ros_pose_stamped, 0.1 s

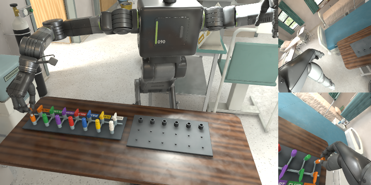R 381 -587 959, 1 0 -100, 90 -45 0, 5, tips 15 37 124, 24 57 126, 6 57 125, -10 43 56, -22 42 51. L 351 266 1227, 0 0 -100, -100 0 0, 96, tips 15 12 123, 21 -106 124, 4 -106 125, -13 -107 122, -28 -104 102. Base. Camera 1052 -239 1476, -82 8 -57, 9 100 0
right_pose: {position: {x: 0.3807, y: -0.5869, z: 0.9592}, orientation: {x: 0.850, y: 0.527, z: 0.003, w: 0.000}}
right_gripper: {position: 0.0051}
right_thumb: {thumb_x: 0.0153, thumb_y: 0.0368, thumb_z: 0.1245}
right_index: {index_x: 0.0238, index_y: 0.0567, index_z: 0.1258}
right_middle: {middle_x: 0.0057, middle_y: 0.0572, middle_z: 0.1254}
right_ring: {ring_x: -0.0099, ring_y: 0.0430, ring_z: 0.0558}
right_little: {little_x: -0.0218, little_y: 0.0418, little_z: 0.0510}
left_pose: {position: {x: 0.3515, y: 0.2664, z: 1.2271}, orientation: {x: -0.707, y: 0.707, z: 0.000, w: 0.001}}
left_gripper: {position: 0.0960}
left_thumb: {thumb_x: 0.0150, thumb_y: 0.0120, thumb_z: 0.1231}
left_index: {index_x: 0.0211, index_y: -0.1057, index_z: 0.1242}
left_middle: {middle_x: 0.0040, middle_y: -0.1062, middle_z: 0.1253}
left_ring: {ring_x: -0.0125, ring_y: -0.1069, ring_z: 0.1215}
left_little: {little_x: -0.0281, little_y: -0.1044, little_z: 0.1022}
base: {forward: 0.0000, left: 0.0000, turn_left: 0.000}

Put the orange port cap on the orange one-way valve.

right_pose: {position: {x: 0.3801, y: -0.5889, z: 0.9542}, orientation: {x: 0.847, y: 0.531, z: 0.001, w: 0.003}}
right_gripper: {position: 0.0000}
right_thumb: {thumb_x: 0.0162, thumb_y: 0.0468, thumb_z: 0.1205}
right_index: {index_x: 0.0227, index_y: 0.0497, index_z: 0.1228}
right_middle: {middle_x: 0.0057, middle_y: 0.0522, middle_z: 0.1224}
right_ring: {ring_x: -0.0100, ring_y: 0.0432, ring_z: 0.0557}
right_little: {little_x: -0.0214, little_y: 0.0416, little_z: 0.0514}
left_pose: {position: {x: 0.3520, y: 0.2669, z: 1.2264}, orientation: {x: -0.708, y: 0.707, z: 0.001, w: 0.000}}
base: {forward: 0.0001, left: 0.0000, turn_left: 0.000}
